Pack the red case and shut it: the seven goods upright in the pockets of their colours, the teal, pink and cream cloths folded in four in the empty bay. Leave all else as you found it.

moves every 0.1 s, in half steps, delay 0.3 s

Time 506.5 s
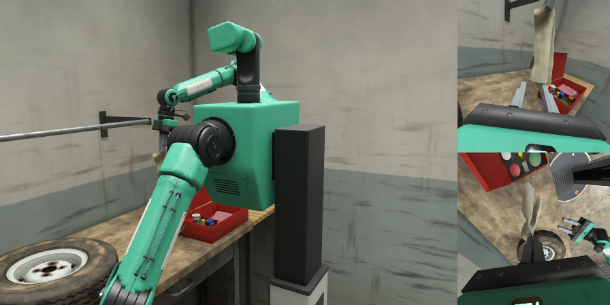C510 R429564603486598486571500429002e511485663 L437608569476505597597500524032e442615424

hold
hold
hold
hold
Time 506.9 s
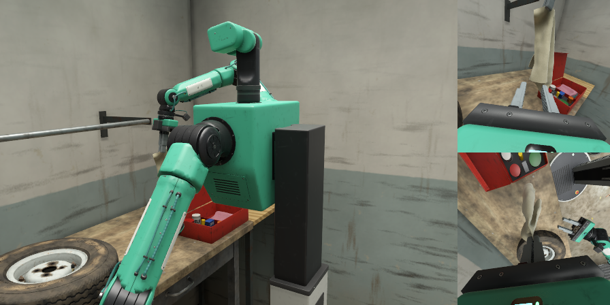C510 R429564603486598486571500429002e511485663 L437608569476505597597500524032e442615424

L494496508500508500500
L482494519498516499500
L472494529496526499500
L464494535494532501497
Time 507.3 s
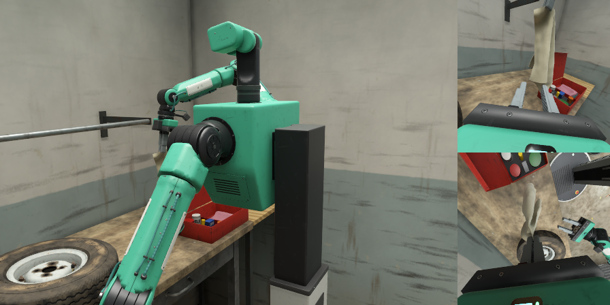C510 R429564603486598486571500429002e511485663 L437608569476505597597500524032e442615424

L460492537494534501500
L462490534496534499500
L465490534496534499500
L470490535494532501500
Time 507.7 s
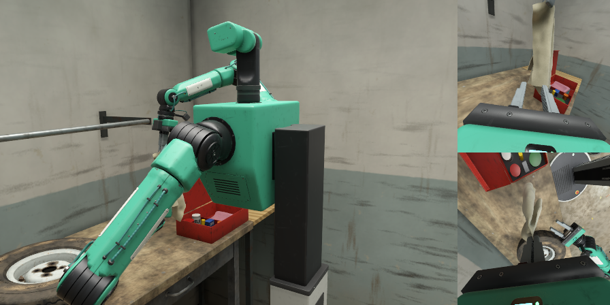C510 R429564603486598486571500429002e511485663 L430607576497508600600500503029e420605429

L474492533495530503500
L475492531495530503497
L476492530493528502500
L479492532493526502500
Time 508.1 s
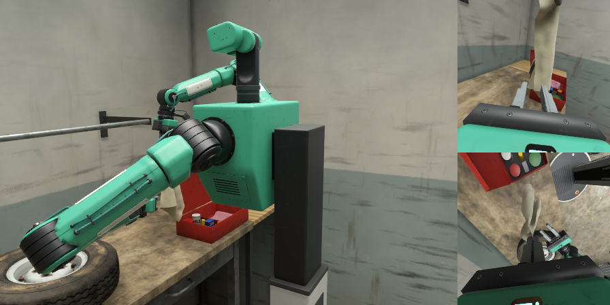C510 R429564603486598486571500429002e511485663 L422605584522511597598500478029e398587439

L491496537495524503500
L504500539496520502500
L514502534499514502500
L516502525499508502500
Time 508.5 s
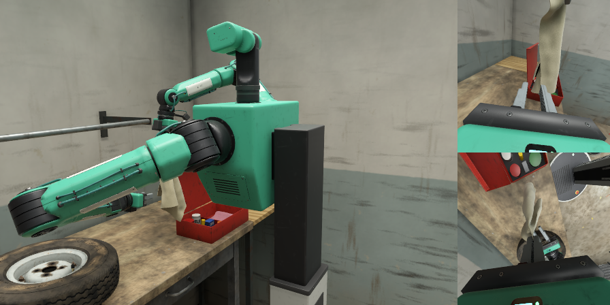C510 R429564603486598486571500429002e511485662 L417605590539515591592500460026e386571451

L511502512
hold
hold
hold
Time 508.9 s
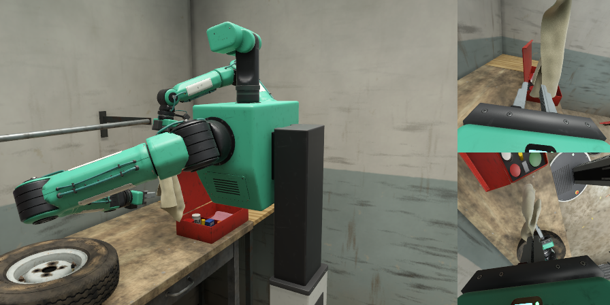C510 R429564603486598486571500429002e511485663 L419605598549518585587500450026e382568462

hold
hold
hold
hold
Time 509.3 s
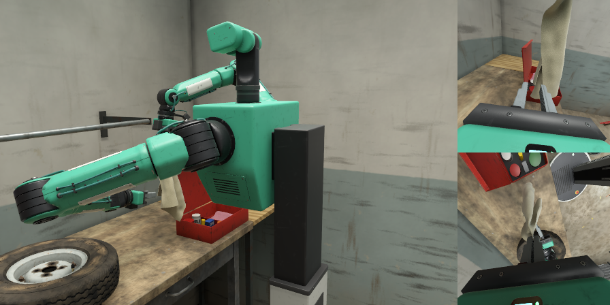C510 R429564603486598486571500429002e511485663 L419605598549518585587500450026e382568462

L501498498
hold
hold
hold
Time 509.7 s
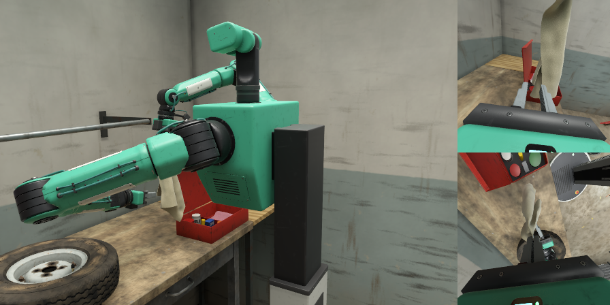C510 R429564603486598486571500429002e511485663 L419605598549518585587500450026e382568462

hold
hold
hold
hold
hold
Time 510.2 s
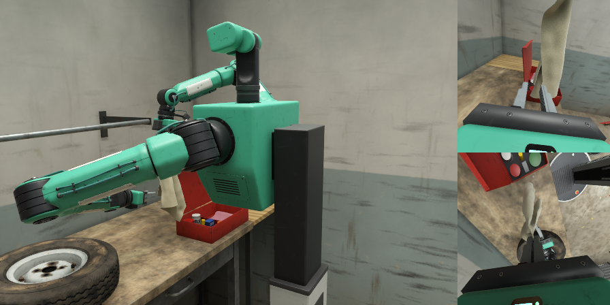C510 R429564603486598486571500429002e511485663 L419605598549518585587500450026e382568462

hold
hold
hold
hold
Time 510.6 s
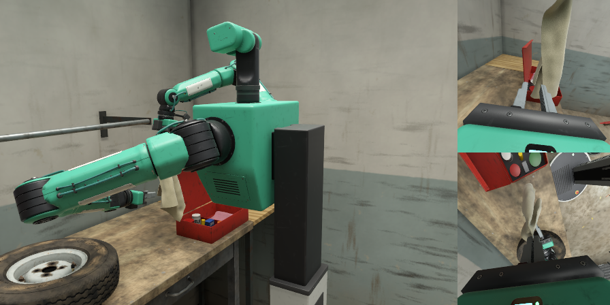C510 R429564603486598486571500429002e511485663 L419605598549518585587500450026e382568462

hold
L503500505503502503500
L507502513505502507500
L511502519505500509500
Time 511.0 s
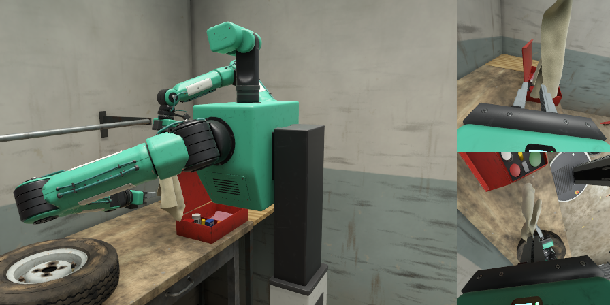C510 R429564603486598486571500429002e511485663 L419605598549518585587500450026e382568462

L512504523505500509500
L514504524505502509500
L514504524
L516504525503500503500
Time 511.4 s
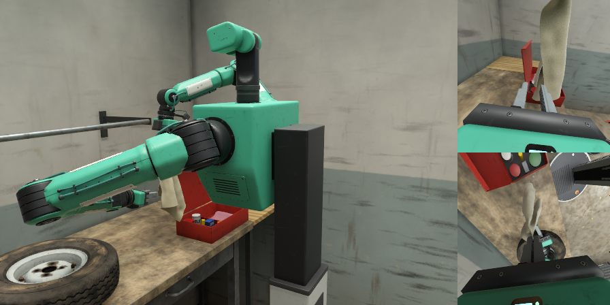C510 R429564603486598486571500429002e511485663 L420606601549517586586506450026e382570465

L517504524
L515502517e498500524
L510500510e498494519
L505500507e498498512
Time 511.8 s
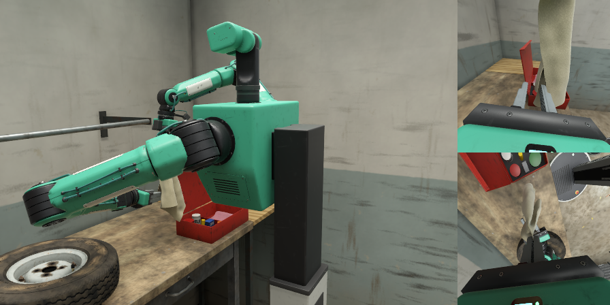C510 R429564603486598486571500429002e511485663 L423608607549517586585510449026e382573470

Le501502506
L501498498
hold
hold
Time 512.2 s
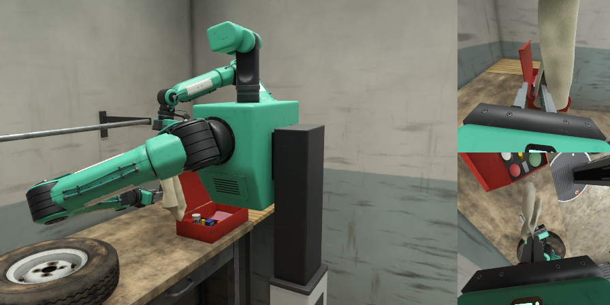C510 R429564603486598486571500429002e511485663 L424608609549517586585510449026e382573474

hold
hold
hold
hold
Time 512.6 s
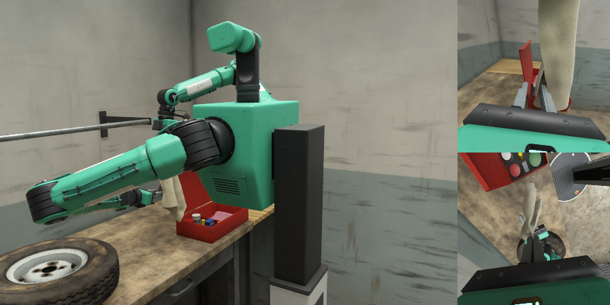C510 R429564603486598486571500429002e511485663 L424608609549517586585510449026e382573474

hold
hold
hold
hold
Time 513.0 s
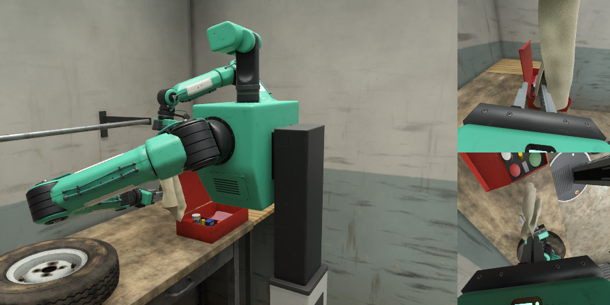C510 R429564603486598486571500429002e511485663 L424608609549517586586510449026e382573474

L503498500499500502493
hold
L504496498500500500493
L504496498
L504496498500500500495
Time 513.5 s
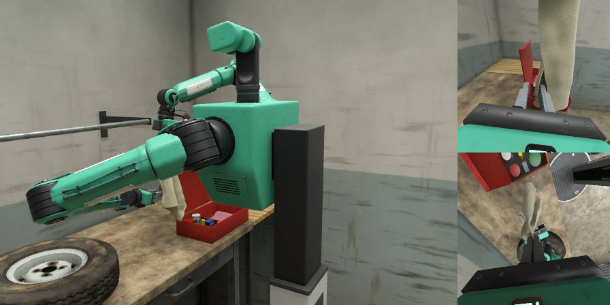C510 R429564603486598486571500429002e511485663 L424608609549517586585511449019e382572474

L506496499
L504498501500500500497
L503498500
hold
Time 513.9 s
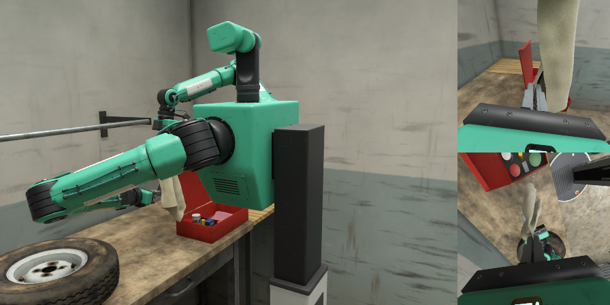C510 R429564603486598486571500429002e511485663 L425608609549517586586510449004e382572474

hold
hold
hold
R504498498500496500500 L503498497500502500500
R504498498500490500500 L503498497500506500500
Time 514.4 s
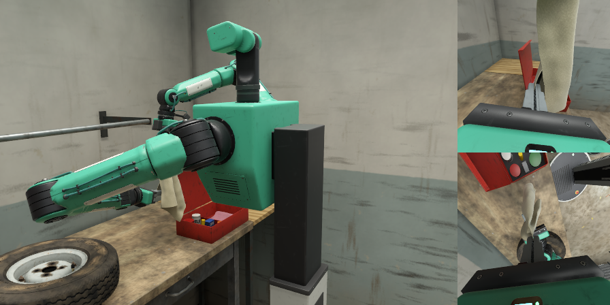C510 R429564603486598486571500429002e511485663 L425607609549517586586510449002e382572474

R504498498501488498500 L503498497498508499500
R504500498503488500500 L502498494498508499500
R505500497503488500500 L501498493500508500500
R507498498501488498500 L502498491500508500500
R507498498501488498500 L503498493497508500500
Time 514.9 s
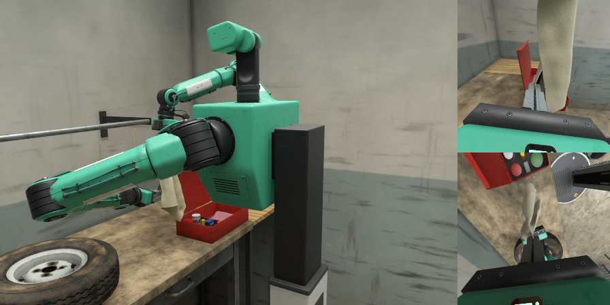C510 R430564603487598485575500434002e511486663 L425607609552517584584510446002e381571475

R505500497501486498500 L503498493497508500500
R505500497503486500500 L502498491498508499500
R505500497502486501500 L500498490498508499500
R508500496500484500500 L500498490498510499500
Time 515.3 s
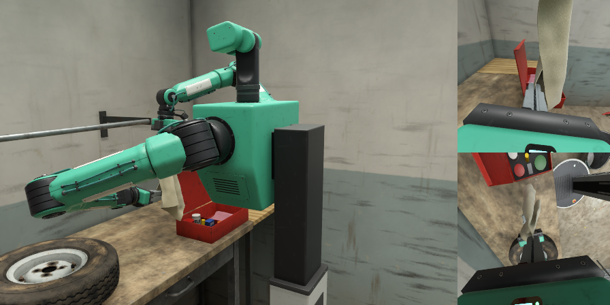C510 R431564603489598485581500441002e510486663 L425607607557518580581509441002e381569475

R508500496501484498500 L503498490500510500500
R507500498503484500500 L503498490497510500500
R508500496503482500500 L500498487497508500500
R508500496503478500500 L500496487496508502500
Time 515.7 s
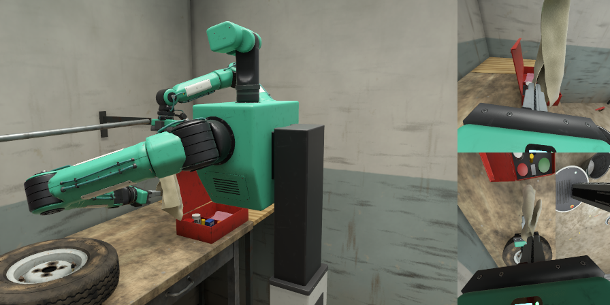C510 R431564602491598485586500449002e510488664 L425607606561518577577508437002e380567476

R508502496503474500500 L500498484493506502500
R508504496504472498500 L500498484493506502500
R509504495504470498500 L498498483493506502500
R509504495503470500500 L498500480493506502500
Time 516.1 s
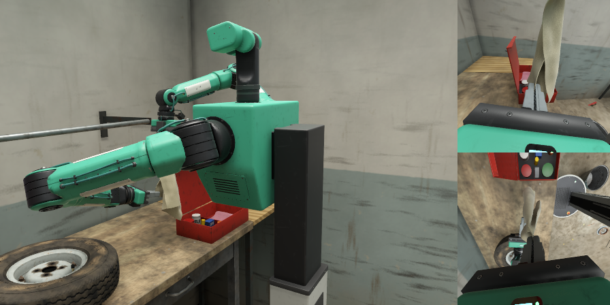C510 R432564602494599486592500461002e509489664 L425607604566520573573507432002e379564476

R511506496503472500500 L498498480495506503500
R511508496504472501500 L499500479492504504500
R509508495504470501500 L499500479492504504500
R511508496503468500500e488506498 L499498479493506502500
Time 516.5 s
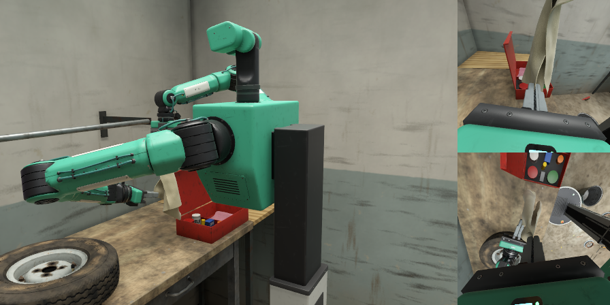C510 R434566601498599488599500485002e507491665 L424607600569525568570504428002e378560476

R511508496503468500500 L500498477492506504500
R511506496504468501500 L500498477492504507500
R510506498504468501500 L500498477492502507500
R508506496503466503500 L500498477492502509500
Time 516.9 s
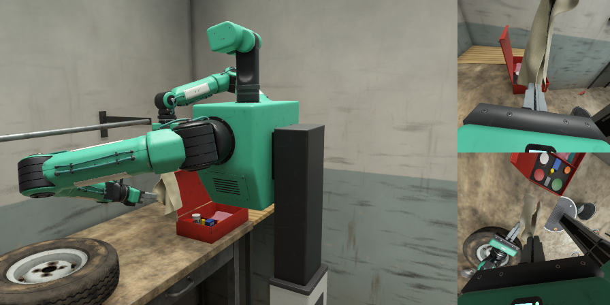C510 R436568601500599490600501505002e505492665 L423607596570530565568502426002e377555474

R509508495503464503500 L500498474492502509500
R511508496506464502500 L500496474492500509500
R511508496506464502500 L500496474491500508500
R511508496503466503500 L500496474492500509500
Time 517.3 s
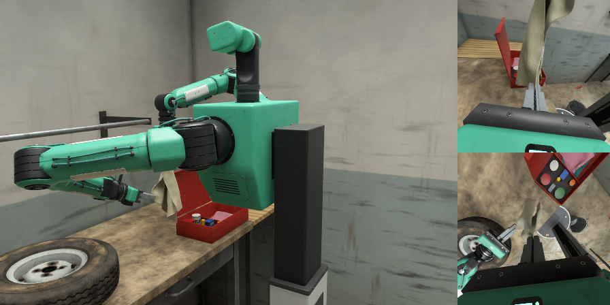C510 R437570600502600493595501532002e504494665 L423607590570538561566500425002e377548472

R510510498503466503500 L500496474492500509500
R510508498505464504500e497508503 L500496474491502511500e500458500
R510508498505462504500e496506499 L502496476491502511500e502456501
R510508498503464503500 L502496476490498510500e502456501
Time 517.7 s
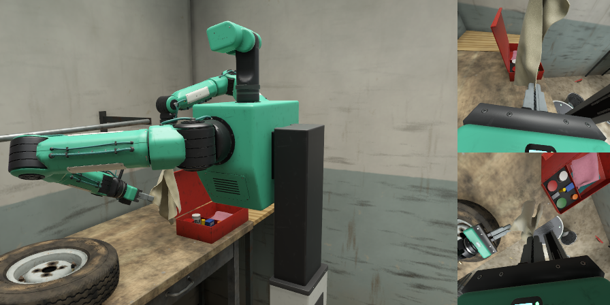C510 R439572599501600497583501556002e503496666 L422607585567545559566500425002e376541469

R511510496502464504500 L502494476490498510500e503456500
R511510496502462507500 L502494476488498511500
R510510498502462507500 L502494476488498511500
R508508499502462504500 L503490477490496512500
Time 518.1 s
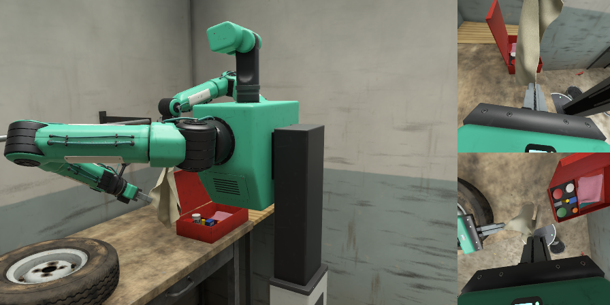C510 R441574599500600500564500577002e502497666 L422606579563554556566500425002e377532468

R510508498502462504500 L503492477490496512500
R510508498502462507500 L502492476490496510500
R510510498502464507500 L502490476490498510500e510460503
R507510498501464506500 L502490478490498512500e510460503
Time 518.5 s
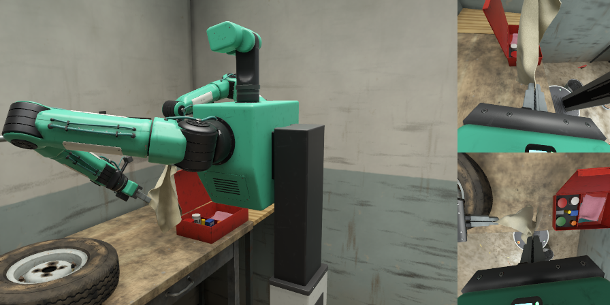C510 R442577599495600501539501592002e503500668 L422605574556564553568500427002e378521467

R507508498501464506500 L504490480490496512500e512458507
R507508498501466506500 L504490480490496510500e512458510
R508510496499468504500 L502490481490496510500e514458511
R508510496499468504500 L502490481490496510500e516458513
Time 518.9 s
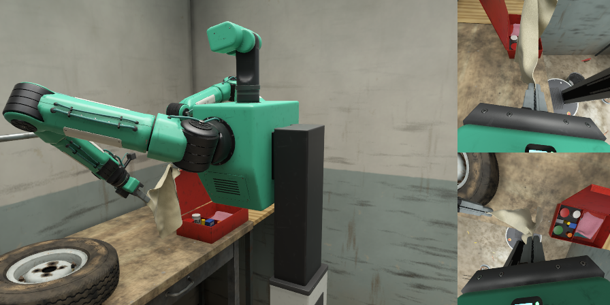C510 R444579598491600500512501599002e504503670 L421604569549572549570500429002e380510467

R507508498499470504500 L501490483488494508500e516460513
R507508498499470504500 L503490484488494508500e516460515
R507510498499470504500 L503490484488496511500e517460517
R507508498499470504500 L503488484490496510500e521458519
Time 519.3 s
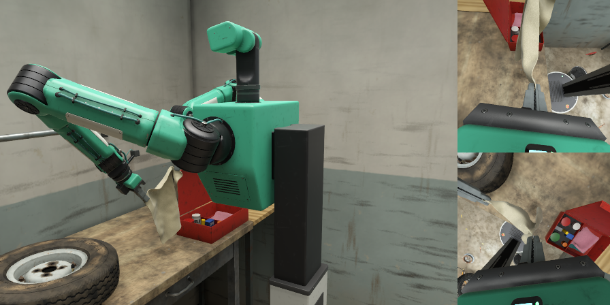C510 R445581598488599498489501599002e506506672 L421602566543578545572501431002e384500469

R505508497499470504500 L501488486490496510500e522458520
R505508497499472504500 L503488487490496510500e519468515
R505506497499472504500 L503490487491494508500e514478508
R505506497499474504500 L502490488491494508500e511482506
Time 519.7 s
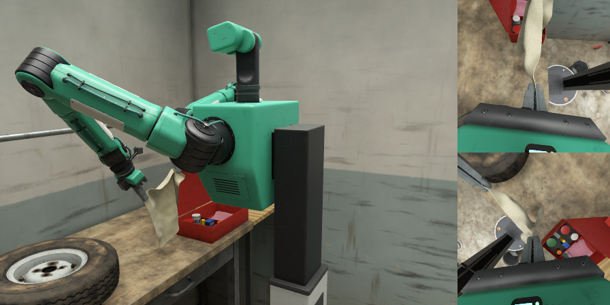C510 R446583598485599493464501593002e508509674 L421600562535585539575500434002e388490472

R504506495499478502500 L502490488491496508500e509484508
R504506498499480502500 L502488491492496507500e509484508
R504506498499482502500 L502488491493494505500e511484506
R505506497499482502500 L502490491493494505500e512486507
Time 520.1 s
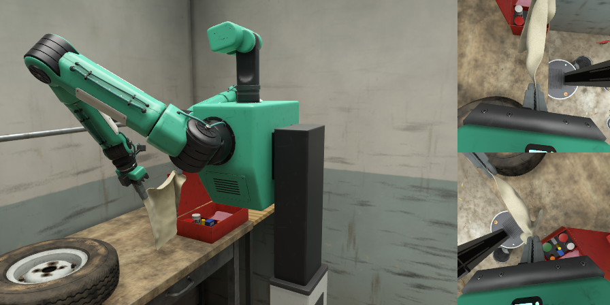C510 R446585597484598490445500584002e510512675 L421598559527590534578500437002e393483475

R505504497499482502500 L502490491491494505500e511486509
R504504498499482502500 L502488491491494505500e509488508
R503504497499482502500 L503488493493496505500e506490505
R503504497500484500500 L503490493493496505500e505492504
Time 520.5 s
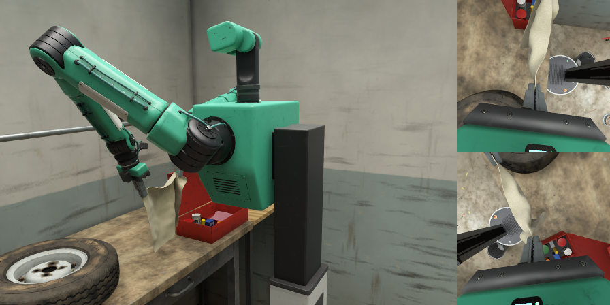C510 R447587597485598486434500575002e511514676 L421596557522593530580500440002e396479476

R503504497500484500500 L501490493493496505500e505494504
R504504498499484502500 L501490493493494505500e503496503
R504502498499484502500 L502490494493494505500e502498504
R504502498499486502500 L504490495493496505500e500500503
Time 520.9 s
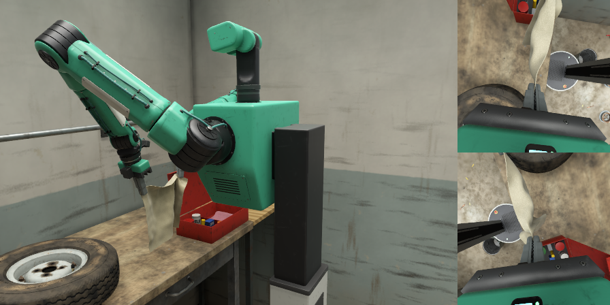C510 R447588597486598484425500566002e512516677 L421593556517595525582500443002e398475477

R503502497500488500500 L503492497495496503500e500502503
R501502498500492500500
hold
R503498497
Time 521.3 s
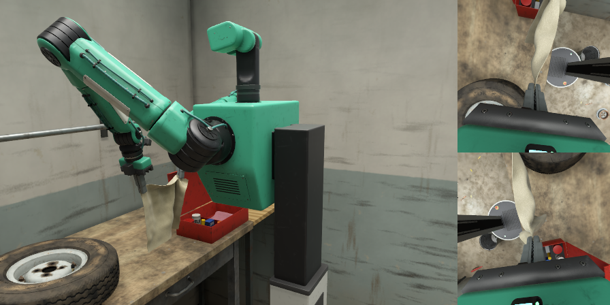C510 R448589597488598482418500557002e512518677 L421592555513597521584500446002e399474478

L503498497
hold
hold
L501498498
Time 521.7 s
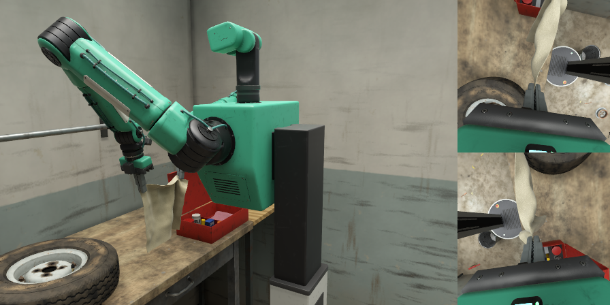C510 R447590597488597481416500554002e512518677 L421591555512597520585500447002e400474478

hold
hold
hold
R500498497
